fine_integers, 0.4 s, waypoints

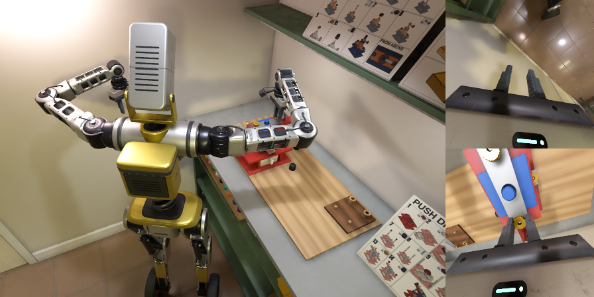R 391 -446 250, 0 0 -100, 91 41 0, 23. L 389 279 243, -1 0 -100, -87 50 1, 32. Base. Camera -680 -305 987, 74 8 -66, 11 -99 0
39089,-44648,24987,-17060,-26374,-14,2286,38941,27928,24349,15718,-27166,-108,3183,0,0,0

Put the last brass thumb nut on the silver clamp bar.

39069,-44652,24887,-25872,-17868,-42,13,38947,27923,24358,15718,-27164,-110,3183,-1,-1,-3
